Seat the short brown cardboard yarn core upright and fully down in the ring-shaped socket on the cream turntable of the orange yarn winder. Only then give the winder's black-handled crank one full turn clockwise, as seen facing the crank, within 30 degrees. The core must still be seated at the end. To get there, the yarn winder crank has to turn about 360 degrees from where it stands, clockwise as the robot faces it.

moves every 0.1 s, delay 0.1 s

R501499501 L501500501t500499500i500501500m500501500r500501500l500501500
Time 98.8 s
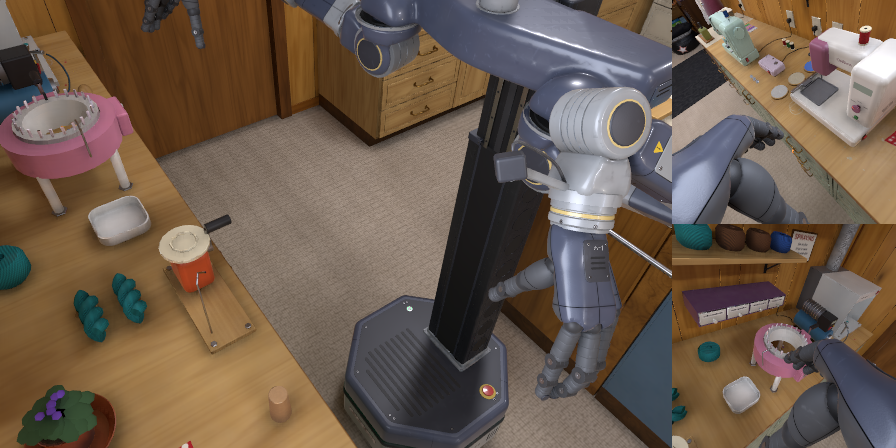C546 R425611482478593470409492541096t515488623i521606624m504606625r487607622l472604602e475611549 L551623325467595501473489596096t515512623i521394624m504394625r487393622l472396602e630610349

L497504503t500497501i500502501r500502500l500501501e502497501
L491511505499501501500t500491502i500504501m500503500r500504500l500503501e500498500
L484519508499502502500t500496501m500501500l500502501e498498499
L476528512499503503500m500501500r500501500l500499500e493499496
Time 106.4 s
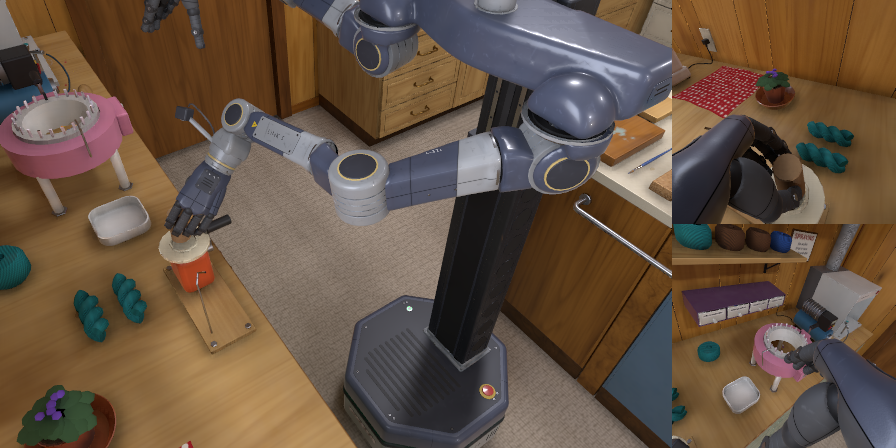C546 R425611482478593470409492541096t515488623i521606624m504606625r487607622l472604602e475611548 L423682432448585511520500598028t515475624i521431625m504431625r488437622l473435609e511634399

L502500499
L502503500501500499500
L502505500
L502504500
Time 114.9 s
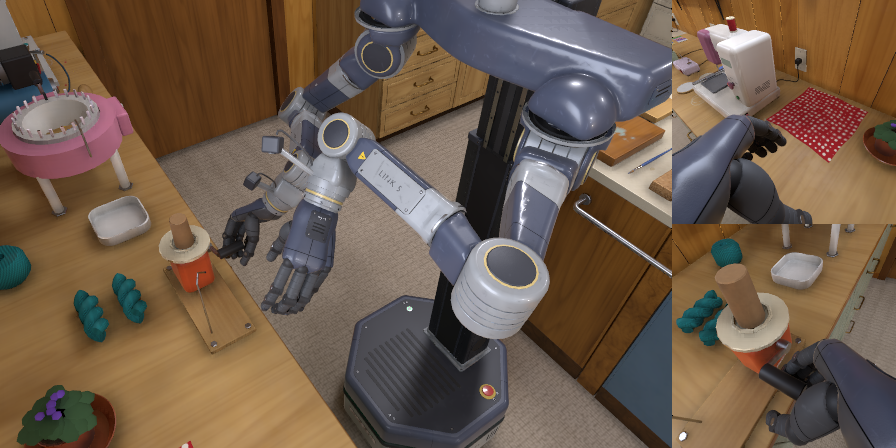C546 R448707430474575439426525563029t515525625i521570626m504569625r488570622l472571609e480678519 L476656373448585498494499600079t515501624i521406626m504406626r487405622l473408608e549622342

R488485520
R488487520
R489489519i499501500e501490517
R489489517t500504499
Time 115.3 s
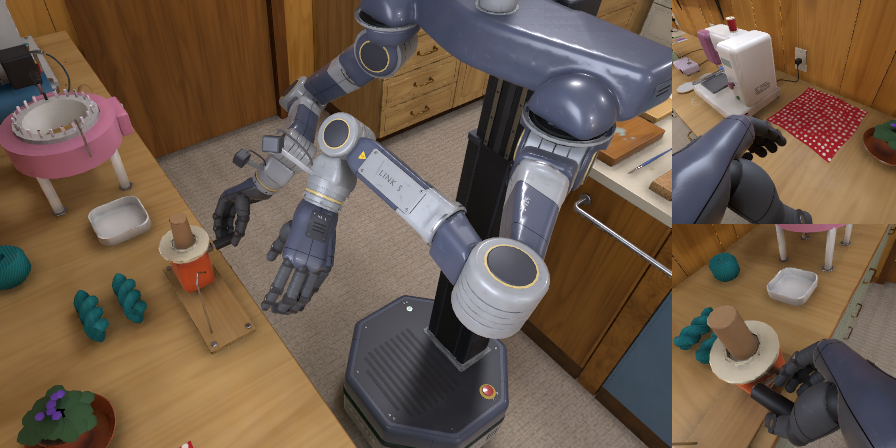C546 R442699439474575439426525562032t516520625i522567625m504569625r488570622l472571609e481673529 L476656373448585498494499600079t515501624i521406626m504406626r487405622l473408608e549622342

R490491515t499506499
R493494512t499507498i500501500
R497497507t499507498
hold
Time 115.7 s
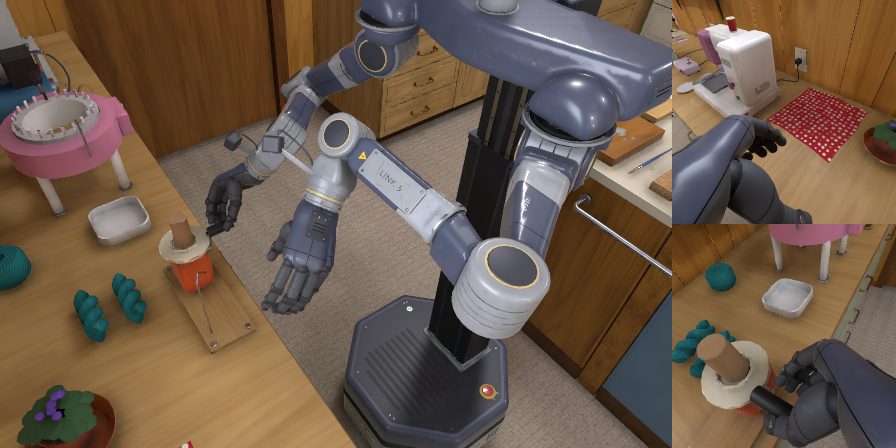C546 R439696444474575439426525563031t516522625i521568625m504569625r488570622l472571609e482671532 L476656373448585498494499600079t515501624i521406626m504406626r487405622l473408608e549622342

Rt498505499
hold
R501499500t497497500i500506500m500506500r500505500l500506500
R502494500500498500500t497486500i500514500m500514500r500512500l500514500
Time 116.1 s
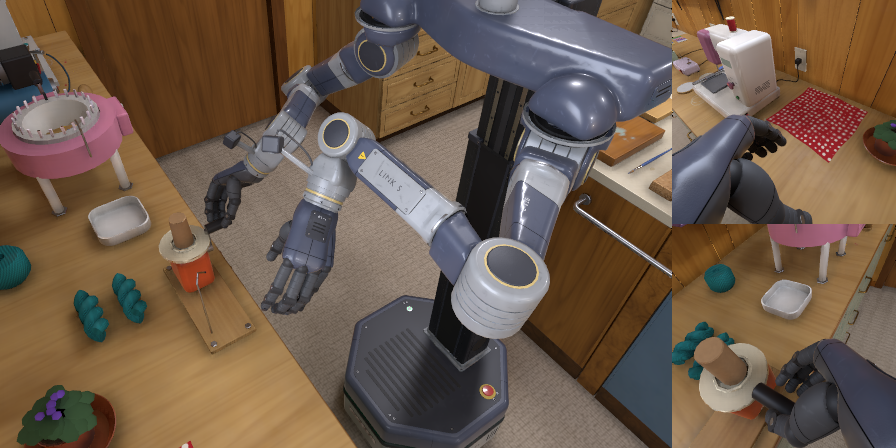C546 R439695444474575439426525563027t516526624i521569625m504569625r488570622l472571609e482671532 L476656373448585498494499600079t515501624i521406626m504406626r487405622l473408608e549622342

R504488500500497500500t497483500i500514500m500514500r500512500l501511500
R506484502500497500500t500487501r500509500l501507500
R508482503500496500500t501495501i500503500m500503500l500503500e496491505
R509479507500493500500
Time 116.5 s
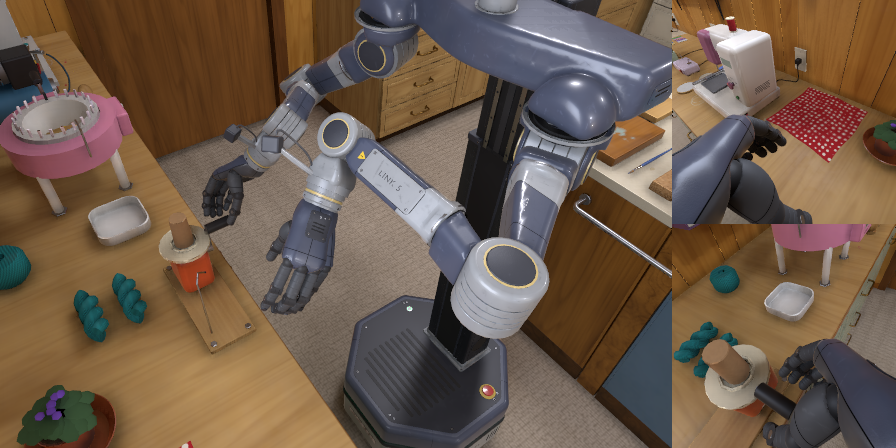C546 R440691445476575439424525560057t513511624i521583625m504583625r488582622l473584610e481670533 L476656373448585498494499600079t515501624i521406626m504406626r487405622l473408608e549622342

R510476510500490500500t501501500
R511474514500489501500
R512474517500488501500e512484525
R510479515500490500500e511485522
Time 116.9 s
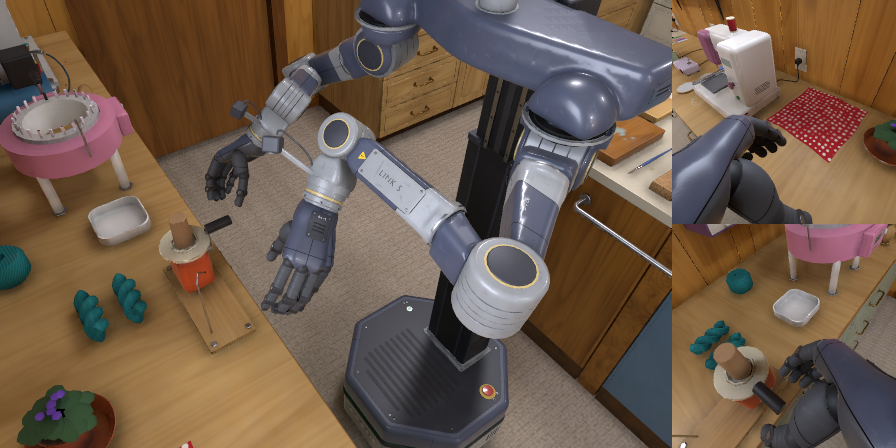C546 R444681449484575436417525550058t515511624i521583625m504584625r488584622l472586610e483665540 L476656373448585498494499600079t515501624i521406626m504406626r487405622l473408608e549622342

R508485510500493500500
R505491505500496500500
hold
hold
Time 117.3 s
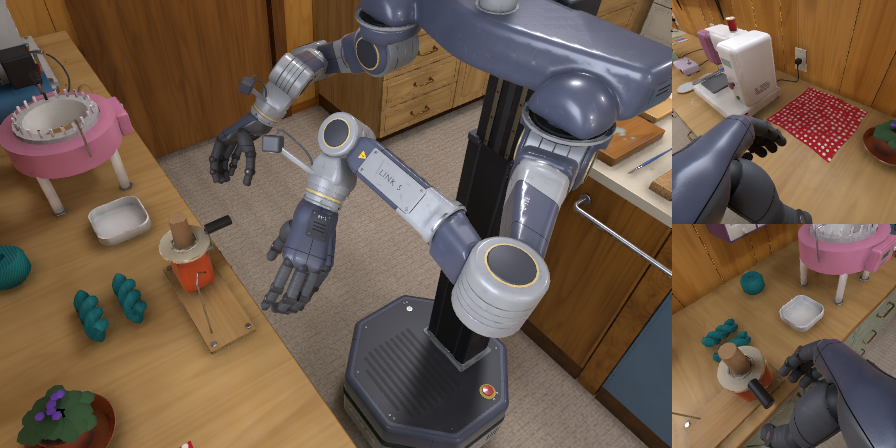C546 R447674454491575435412525540057t515511624i521583625m504584625r488584622l472586610e487660547 L476656373448585498494499600079t515501624i521406626m504406626r487405622l473408608e549622342

hold
hold
hold
hold
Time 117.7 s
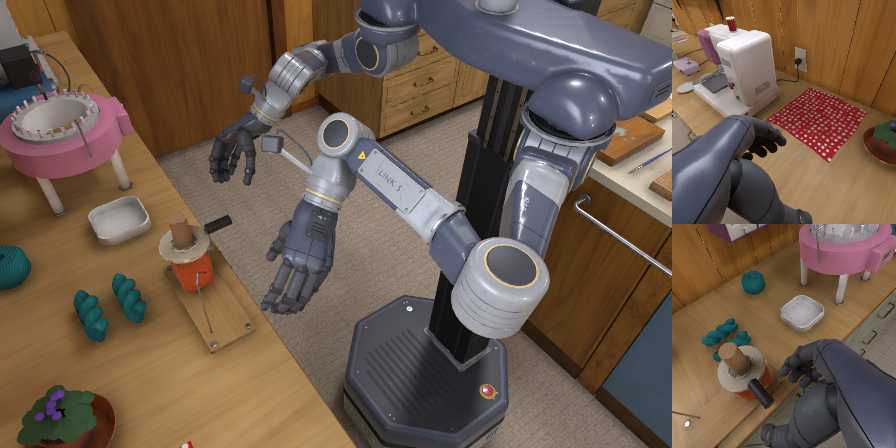C546 R447674454492575435412525540057t515511624i521583625m504584625r488584622l472586610e487660547 L476656373448585498494499600079t515501624i521406626m504406626r487405622l473408608e549622342

hold
hold
hold
hold
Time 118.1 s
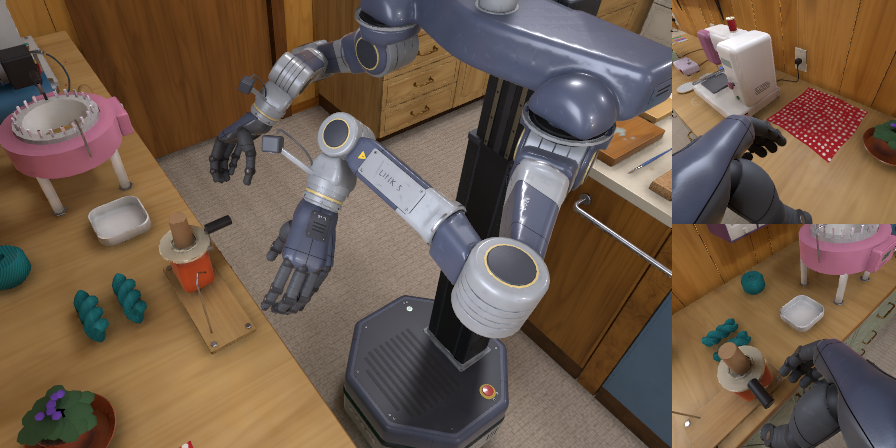C546 R447674454491575435412525540057t515511624i521583625m504584625r488584622l472586610e487660547 L476656373448585498494499600079t515501624i521406626m504406626r487405622l473408608e549622342

done
